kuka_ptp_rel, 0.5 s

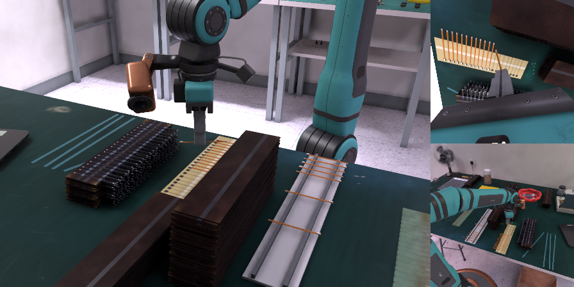R joints 25 -9 121 1 68 41, 496 -195 98, 0 1 -100, 91 41 1, 2. Camera 1165 100 470, -82 -33 -47, -37 93 1

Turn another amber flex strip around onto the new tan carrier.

PTP_REL {A1 1.22, A2 1.01, A3 6.23, A4 0.26, A5 -7.08, A6 20.99}
GRIP(0.1)
